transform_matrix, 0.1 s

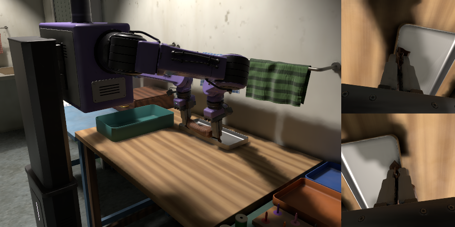R 535 -148 57, 13 0 -99, -99 0 -13, 9. L 536 51 58, 13 0 -99, 99 -1 13, 11. Base. Camera -330 -939 536, 58 75 -32, 79 -62 -1
right matrix: -0.005 -0.991 0.131 0.535 -1.000 0.005 -0.004 -0.148 0.004 -0.131 -0.991 0.057; gripper: 0.009
left matrix: 0.011 0.992 0.127 0.536 1.000 -0.011 0.001 0.051 0.002 0.127 -0.992 0.058; gripper: 0.011
base: 0.000 0.000 0.000

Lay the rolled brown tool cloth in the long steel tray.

right matrix: -0.006 -0.986 0.165 0.557 -1.000 0.006 0.000 -0.149 -0.001 -0.165 -0.986 0.056
left matrix: 0.011 0.987 0.162 0.558 1.000 -0.010 -0.004 0.049 -0.002 0.162 -0.987 0.056; gripper: 0.010
